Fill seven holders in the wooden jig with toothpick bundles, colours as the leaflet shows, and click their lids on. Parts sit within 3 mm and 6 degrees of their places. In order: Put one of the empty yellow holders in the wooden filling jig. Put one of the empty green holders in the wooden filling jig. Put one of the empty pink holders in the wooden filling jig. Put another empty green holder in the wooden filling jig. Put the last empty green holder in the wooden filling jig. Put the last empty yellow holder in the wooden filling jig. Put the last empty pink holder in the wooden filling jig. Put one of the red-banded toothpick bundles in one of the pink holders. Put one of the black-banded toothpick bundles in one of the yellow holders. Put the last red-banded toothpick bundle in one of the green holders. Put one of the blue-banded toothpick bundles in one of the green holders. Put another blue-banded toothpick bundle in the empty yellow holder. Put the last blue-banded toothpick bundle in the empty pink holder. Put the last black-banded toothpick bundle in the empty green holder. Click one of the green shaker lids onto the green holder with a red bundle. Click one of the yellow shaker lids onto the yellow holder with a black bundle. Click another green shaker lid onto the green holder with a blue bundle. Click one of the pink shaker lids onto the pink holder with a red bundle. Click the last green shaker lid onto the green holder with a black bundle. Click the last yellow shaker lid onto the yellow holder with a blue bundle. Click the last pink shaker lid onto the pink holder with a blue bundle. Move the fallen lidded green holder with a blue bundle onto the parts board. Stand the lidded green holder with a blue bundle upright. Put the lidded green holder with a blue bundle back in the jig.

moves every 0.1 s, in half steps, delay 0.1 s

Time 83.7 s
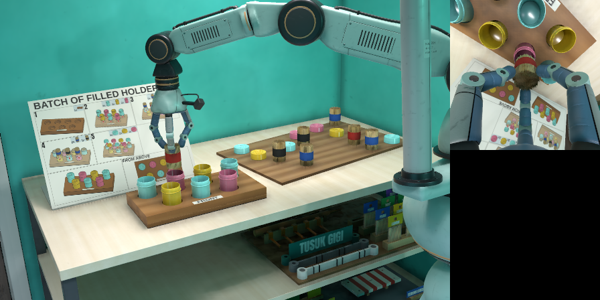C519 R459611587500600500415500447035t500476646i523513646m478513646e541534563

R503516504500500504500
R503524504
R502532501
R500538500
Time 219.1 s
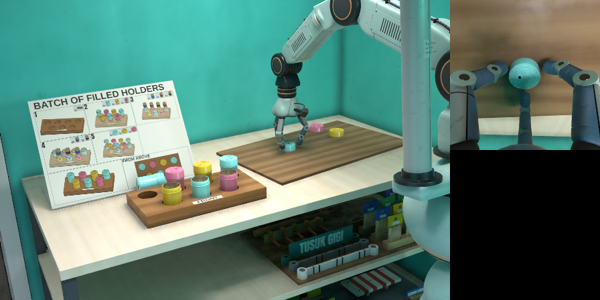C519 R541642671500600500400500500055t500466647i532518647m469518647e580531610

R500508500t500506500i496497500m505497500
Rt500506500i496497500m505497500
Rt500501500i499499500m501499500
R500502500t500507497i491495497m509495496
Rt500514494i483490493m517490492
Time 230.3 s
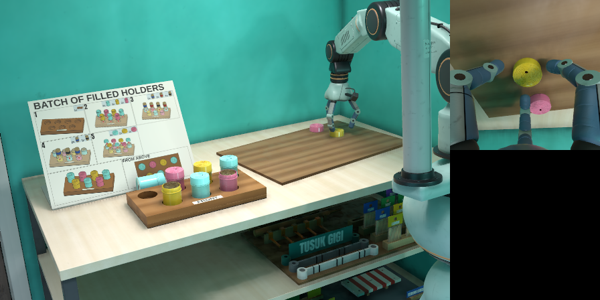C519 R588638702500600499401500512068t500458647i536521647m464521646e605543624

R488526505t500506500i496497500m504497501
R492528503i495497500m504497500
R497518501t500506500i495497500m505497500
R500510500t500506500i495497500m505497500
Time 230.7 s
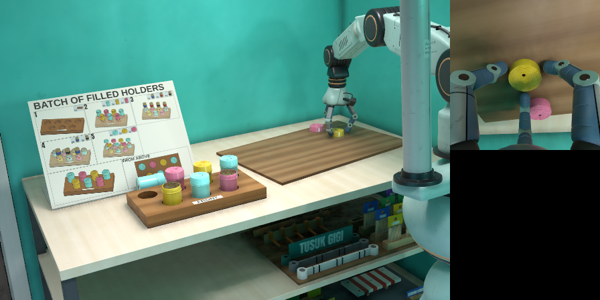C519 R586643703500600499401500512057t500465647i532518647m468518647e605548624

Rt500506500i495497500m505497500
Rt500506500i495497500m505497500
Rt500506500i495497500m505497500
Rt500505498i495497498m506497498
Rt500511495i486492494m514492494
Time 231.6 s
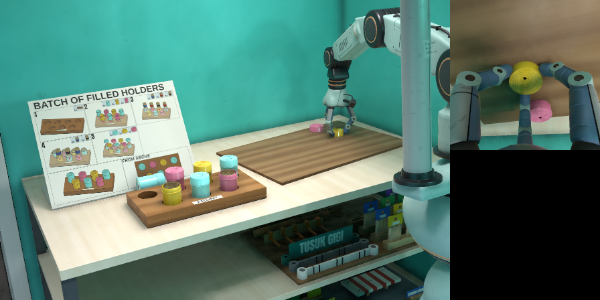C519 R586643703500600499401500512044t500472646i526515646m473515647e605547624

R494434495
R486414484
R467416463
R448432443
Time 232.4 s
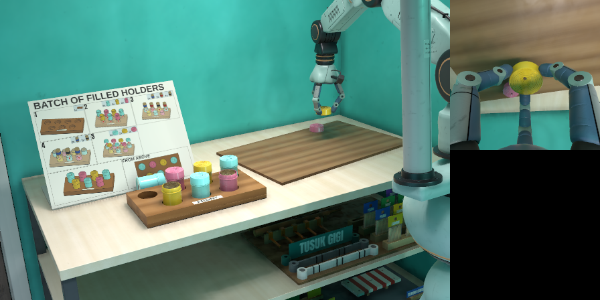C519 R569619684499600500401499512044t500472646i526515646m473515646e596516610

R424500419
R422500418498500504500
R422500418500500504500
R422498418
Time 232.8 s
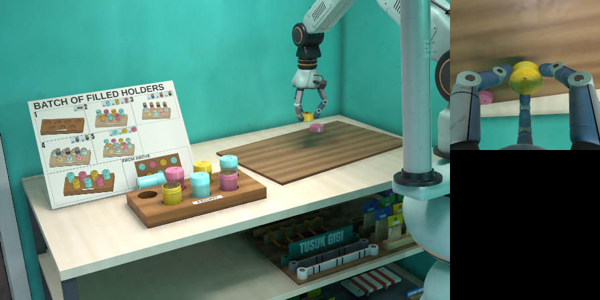C519 R552619666497600501401497512044t500472646i526515646m473515646e588508601

R424500419499498502500
R422500418498498504500
R422500418500500504500
R422500418500500504500
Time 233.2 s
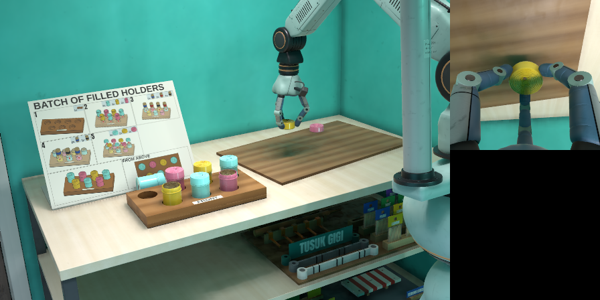C519 R535619649496600501401495511044t500472646i526515646m473515646e581504592

R425500417500498504500
R422500418500498504500
R424500419
R423500417498500504500
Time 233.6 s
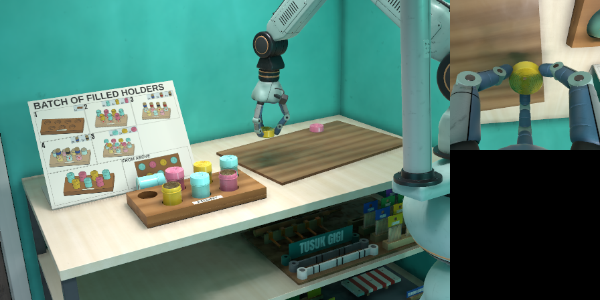C519 R518619631493600502401493510044t500472646i526515646m473515646e573502584

R423500417500498504500
R422500418500498504500
R424500419500500504500
R424500419500500504500
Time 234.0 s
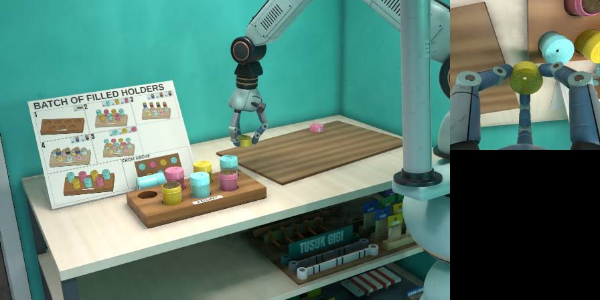C519 R501619612491600502401491510044t500472646i526515646m473515646e565503575

R424500419
R424500419498498504500
R423500417
R424500419500500504500
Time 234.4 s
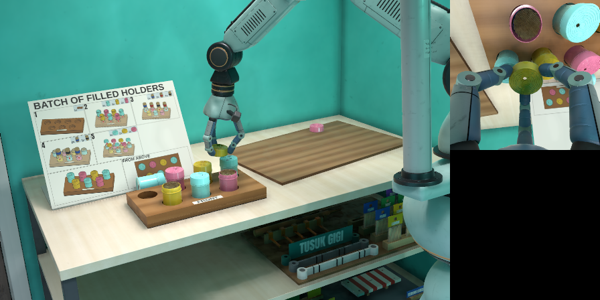C519 R485619594489599502401489509044t500472646i526515646m473515646e557507567

R424500419
R425500417
R426504420
R430508426499498502500
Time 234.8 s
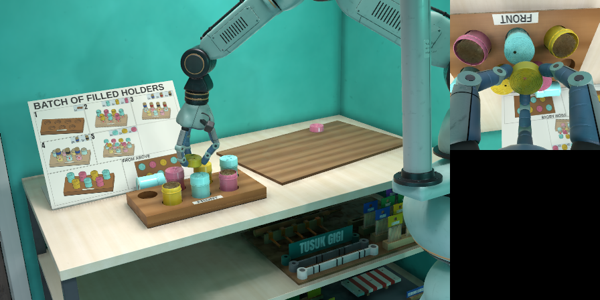C519 R468619577488599502401488509044t500472646i526515646m473515646e548515558

R450514448
R471516468501500503500
R488510487
R497504496499500502500
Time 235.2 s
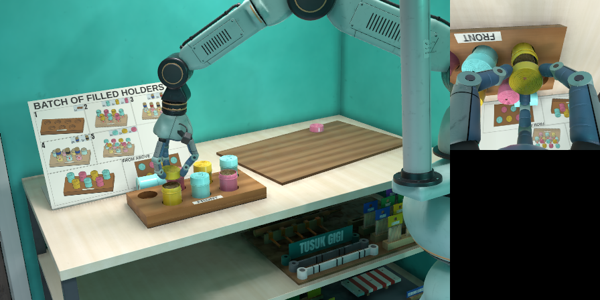C519 R459622566487599503401487509044t500472646i526515646m473515646e544521554

hold
hold
hold
R504500500502500501500
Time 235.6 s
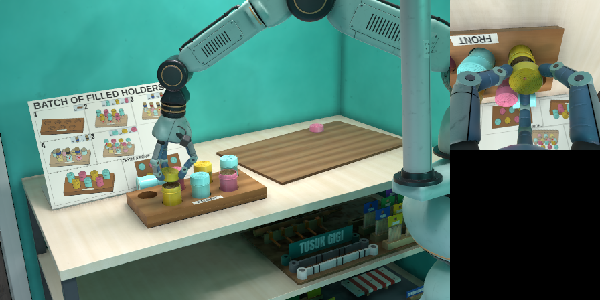C519 R459622566487599502401486509044t500472646i526515646m473515646e544521554

R510502498503500499500
R508502497503500499500
R504506497
R500510500
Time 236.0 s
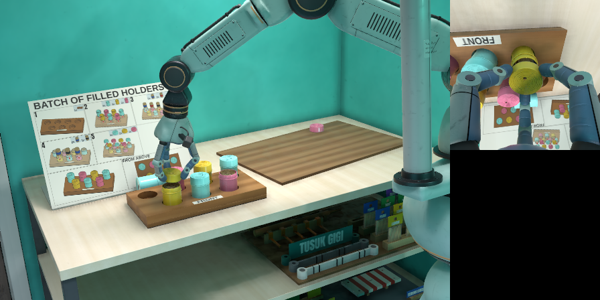C519 R460623566487599504401486508044t500472646i526515646m473515646e544519553

R500512500
R500510500
R500506500
R500506500
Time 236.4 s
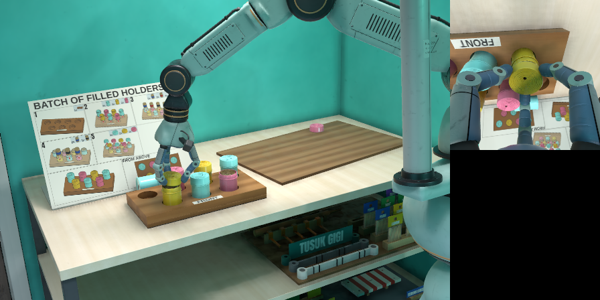C519 R460625566487599504401486508044t500472646i526515646m473515646e544521553

R502508501
R502508501
R500506500
R497504501
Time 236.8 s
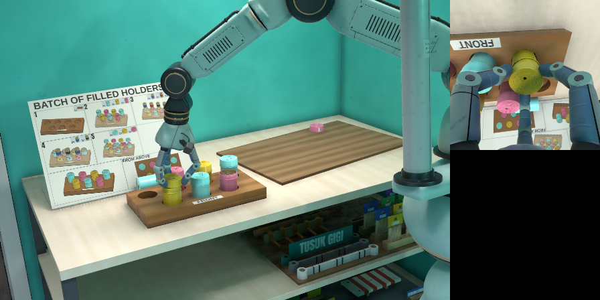C519 R460627566487599504401486508044t500472646i526515646m473515646e543521553

R495502502501500498500
R493502501498500495500
R493502501497500487500
R495504502497500483500
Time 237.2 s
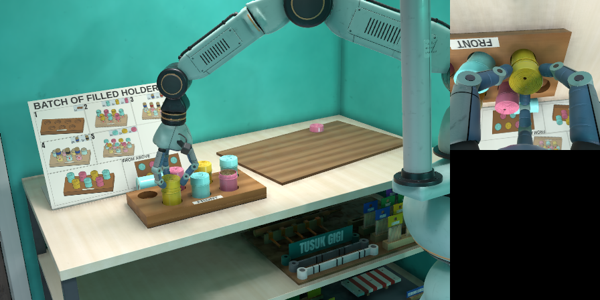C519 R459627566492600503401491509044t500472646i526515646m473515646e541526554

R496506500496500485500
R500506500497500487500
R502506501
R503510499
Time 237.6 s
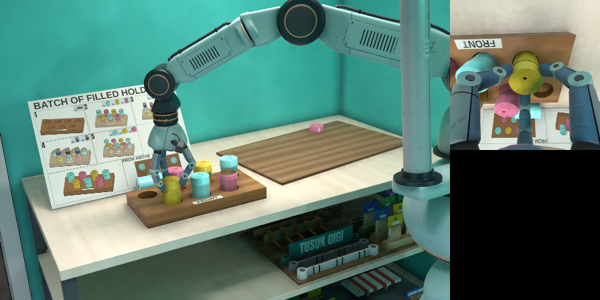C519 R459628566501600501400500509044t500472646i526515646m473515646e539533553

R501510498t500517493i479487490m523489489
R500510500
R500510500
R500514500
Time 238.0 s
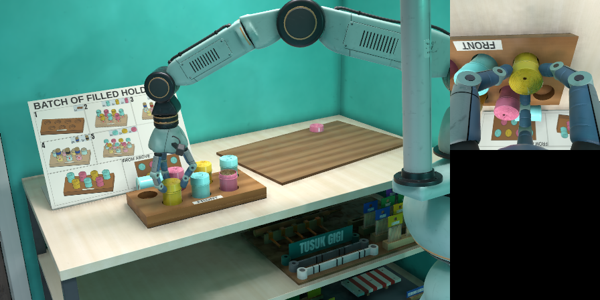C519 R459629566500600501400500509044t500472646i527515646m474516646e538534554

R500518500
R500520500
hold
R500500500m521487491
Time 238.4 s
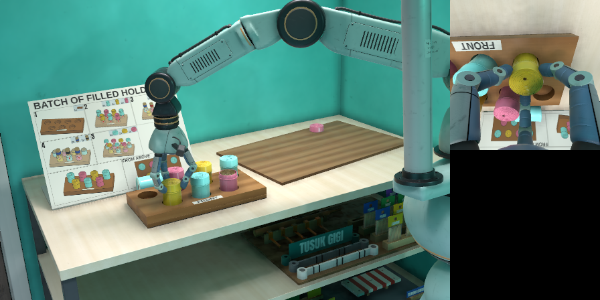C519 R459630566500600501400500509043t500472646i527515646m474516645e538534554

R500500500
hold
hold
hold
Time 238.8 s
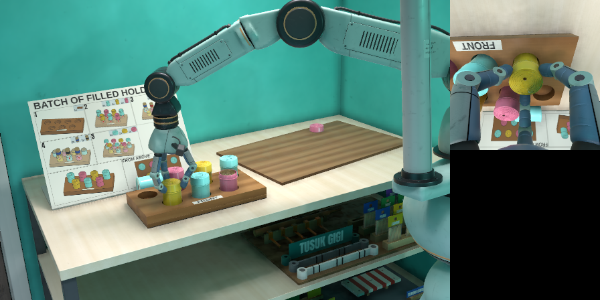C519 R459630566500600501400500509044t500472646i526515646m473515646e538534554

hold
R500500500t500509497i489493496m512494496
R500496500t500501500i499500500m501500500
R500482500t500498500i502501500m498501500
R501468503t500496500i503502500m497502500
R509460513t500489500i508505500m491505500
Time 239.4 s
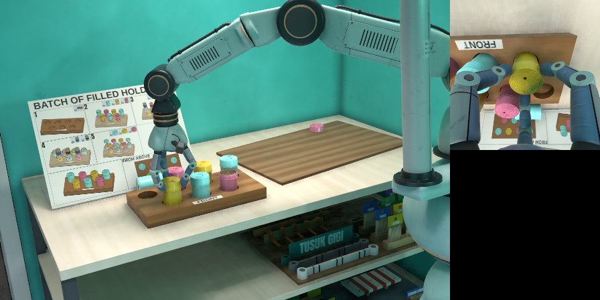C519 R459626566500600501400500509049t500469646i529517646m471517646e539531553

R521460529t500489500i509505500
R538472553i505503500m495503500
R553486576i502501500
R561494587503500499500
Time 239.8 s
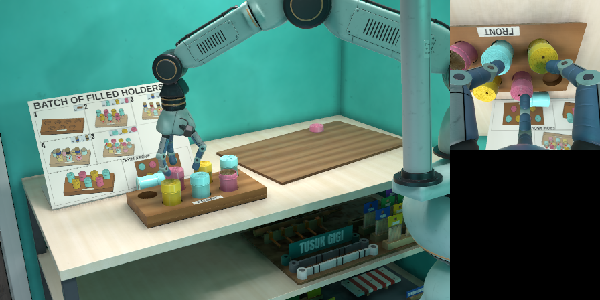C519 R467620578500600501400500509067t500458646i536521646m464521646e545522559

R562498590
R564498591502502501500
R564498591504502502500
R565500589
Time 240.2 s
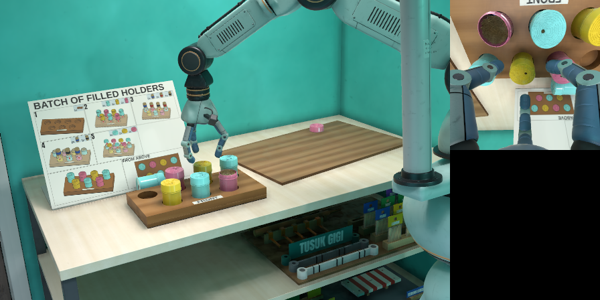C519 R481620597499600503400499509067t500458646i536521646m464521646e553514569

R565500589504502500500
R562500590504502500500
R562500590504502500500
R564500591504502500500
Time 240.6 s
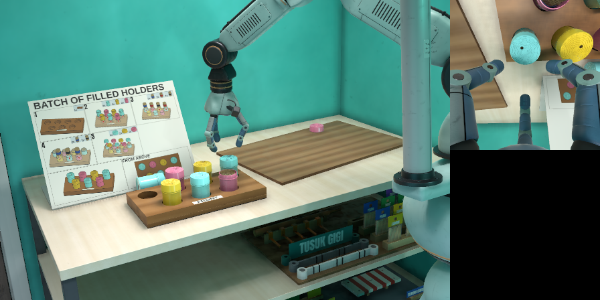C519 R495620617498600506401498510067t500458646i536521646m464521646e560511578

R563500588
R565500589504500502500
R563498588505502503500
R564498591506502501500
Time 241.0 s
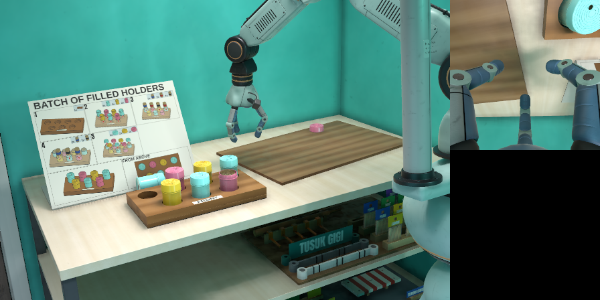C519 R509619637497600508401496511067t500458646i536521646m464521646e568509586

R564500591506502501500
R562500590
R564500591504502500500
R564500591506502501500
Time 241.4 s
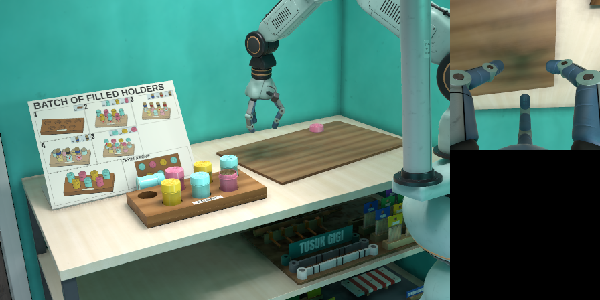C519 R523619657496599511401495512067t500458646i536521646m464521646e575511595

R563500588
R565500589505502503500
R566500591
R564500591504500500500
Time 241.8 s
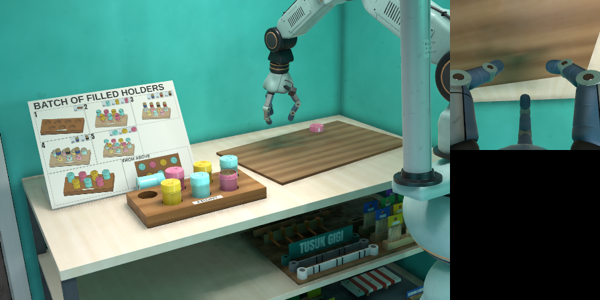C519 R537619676495599514401493513067t500458646i536521646m464521646e582516603

R564500591504502500500
R563502588504502500500
R563504588504500502500
R561514587504500502500
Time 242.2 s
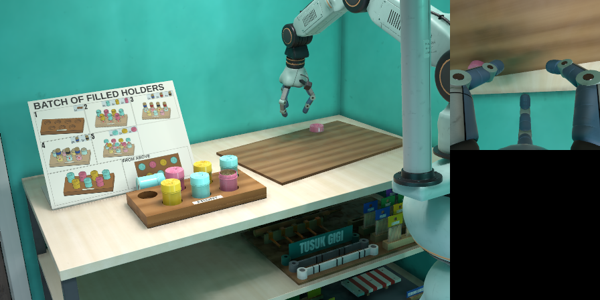C519 R551620696494598516401492513067t500458646i536521646m464521646e589526613

R561528584504502500500
R549548572
R536564554504500502500
R519560530
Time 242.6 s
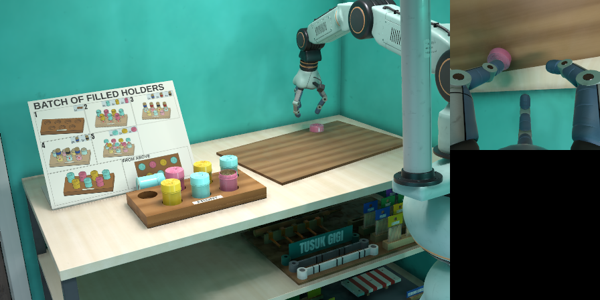C519 R562629712494598518401491514067t500458646i536521646m464521646e595546621

R509542513
R501520503
hold
hold
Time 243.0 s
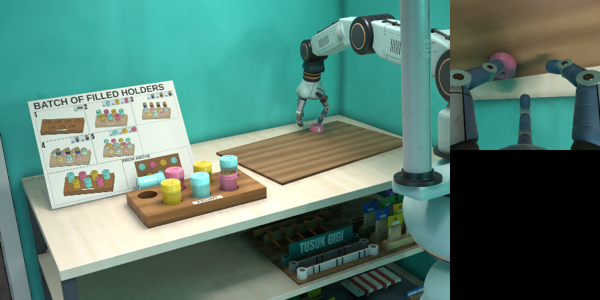C519 R563635713493598519401491514067t500458646i536521646m464521646e595551622

hold
hold
B500495500
B501487500
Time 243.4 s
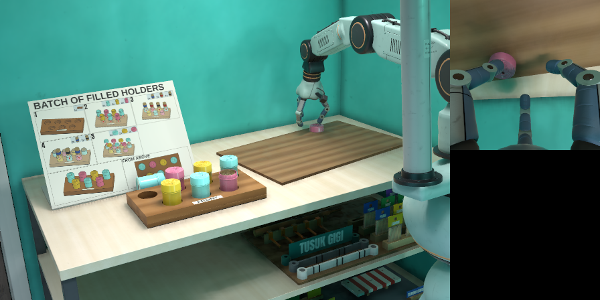C519 R563635713493598519401491514067t500458646i536521646m464521646e596551622

B502479500
B502476500
B501479500
B501486500
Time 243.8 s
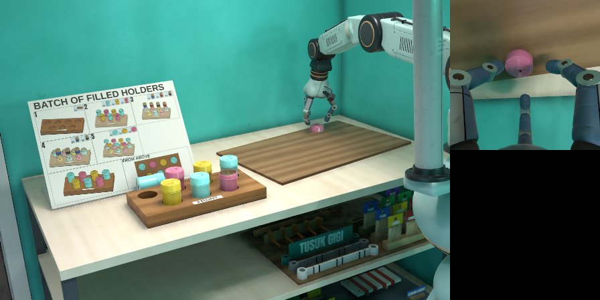C519 R572635718493598519401490514067t500458646i536521646m464521646e604551627

hold
hold
hold
hold
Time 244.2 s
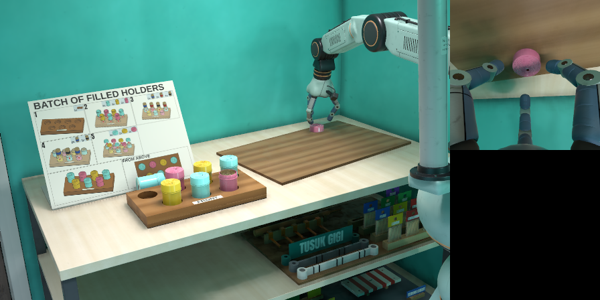C519 R572635719493598519401491514067t500458646i536521646m464521646e605551628

hold
hold
hold
R498522499
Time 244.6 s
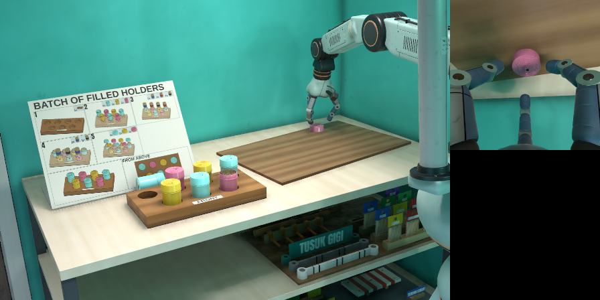C519 R572635719493598519401491514067t500458646i536521646m464521646e605551628

R496540500
R497538501
R500524500
R500512500
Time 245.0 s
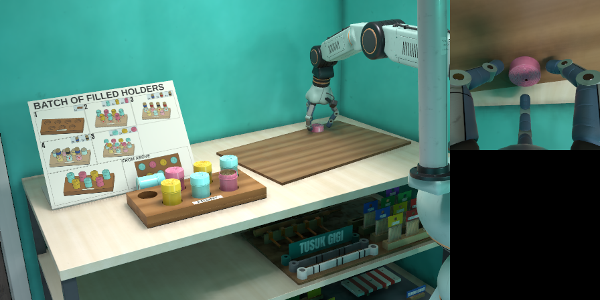C519 R572642719493598519401491514067t500458646i536521646m464521646e604557628

R500504500
hold
hold
R500502500t500505500i496498500m504497500
R500504500
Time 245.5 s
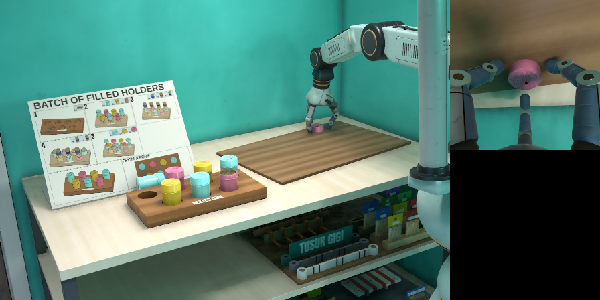C519 R572643719493598519401491514067t500458646i536521646m464521646e604557628

Ri496498500m504497500
Rt500504500i496498500m504498500
Rt500504500i496497500m504498500
Rt500504500i496497500m504498500
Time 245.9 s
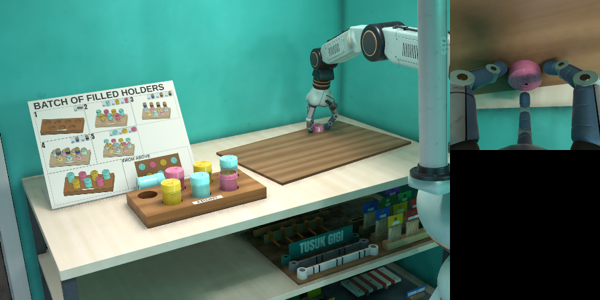C519 R572643719493598519401491514055t500464646i531518646m469518647e604558628

Rt500504500i496498500m504498500
Rt500504500i496498500m504498500
Rt500504500i496498500m504498500
Rt500503499i495497498m505497498
Rt500510497i487492495m513492495
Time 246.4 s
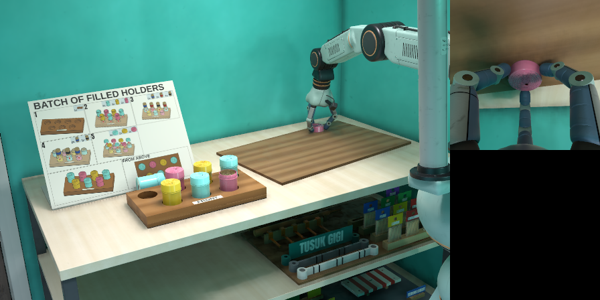C519 R572643719493598519401491514047t500469647i527516647m473516647e604557628

R500498500t500516494i480488491m521488490
R500486500t500517493i479488490m522488490
R499468497m521488490
R494440490
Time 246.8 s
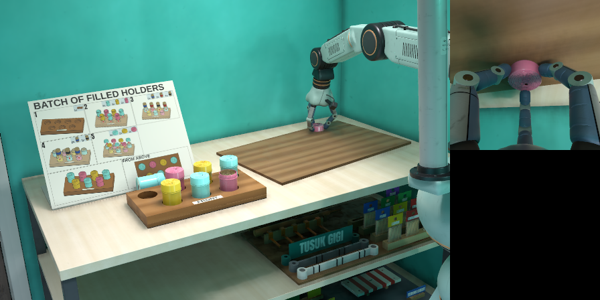C519 R572641719493598519401491514031t500474644i520513644m482511643e604554628

R488418478t500509498i489493496m509494496
R477414457t500506500m505497500
R474438453499500502500t500492506i509506509m490506509
R484472474t500494506i508506508m492506508
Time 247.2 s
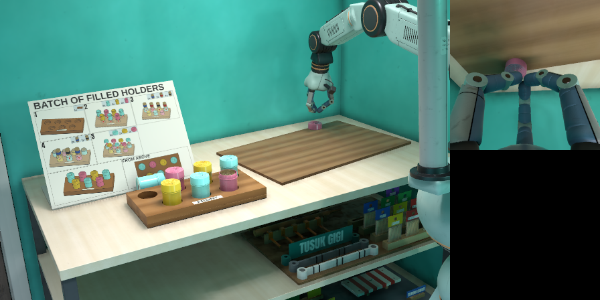C519 R568625712493598520401490513001t500489641i507503639m494503639e603533623

Rt500502504i505504506m495504506
Rt500509501i500500502m500500502
Rt500509501i497498501m503498501
Rt500507500i496497500m504498500
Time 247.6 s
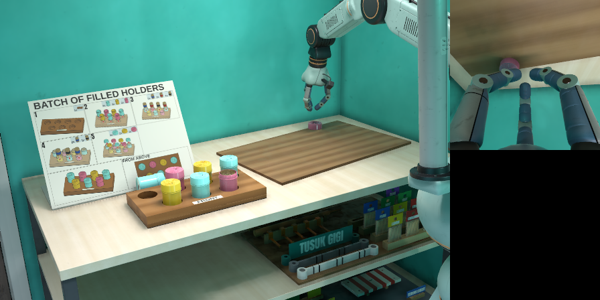C519 R567623711492598519401490514012t500489646i513508646m487508646e602532622

Rt500506500i496497500m504497500
R500500500t500500499i499499500m501500500
Rt500482500i511506500m489506500
R501500503t500470500i522512500m478512500
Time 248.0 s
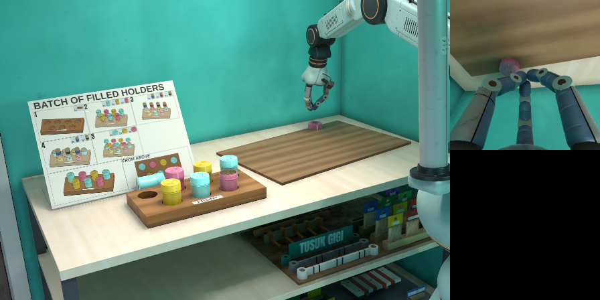C519 R567623710492598519401490514005t500493646i510506647m490506647e602532622

R500502504502500501500t500468500i527516500m473516500
R501504507504500502500t500477500
R502506510504502502500
R503506513504502502500
